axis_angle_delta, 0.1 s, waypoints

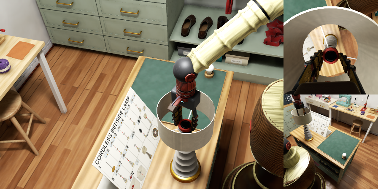R 478 243 359, -1 0 -100, -92 40 1, 53. Base. Camera 385 994 1383, 21 -63 -75, -97 -21 -9

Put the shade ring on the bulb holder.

position: 0.2 0.0 0.1; rotation: 0.00 0.01 -1.00 23.5; gripper: 6.2
base: 0.0 0.0 0.0
